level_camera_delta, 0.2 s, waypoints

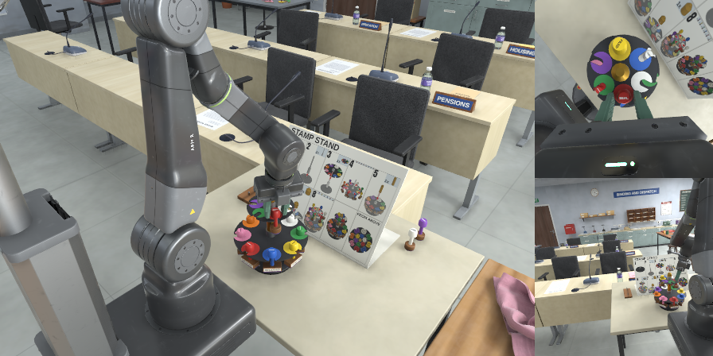R 10 640 813, -7 97 24, 96 0 27, 34. Base. Camera 850, -1 55 83, 100 2 0

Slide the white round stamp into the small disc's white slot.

R503484500500500500514 B500500500
